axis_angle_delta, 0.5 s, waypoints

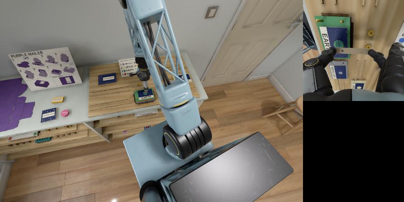R 580 -51 98, 1 0 -100, 96 -27 1, 97, tips 0 -65 176, 30 113 166, 0 56 178, -30 110 167. Camera -1 174 940, 44 -21 -87, -44 -90 0

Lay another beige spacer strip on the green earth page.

position: -4.1 7.7 0.8; rotation: 0.24 0.61 0.76 0.7; gripper: 8.3; thumb: 0.0 0.4 0.0; index: 0.0 0.4 -0.3; middle: 0.0 -0.6 0.0; ring: 0.0 0.0 0.0
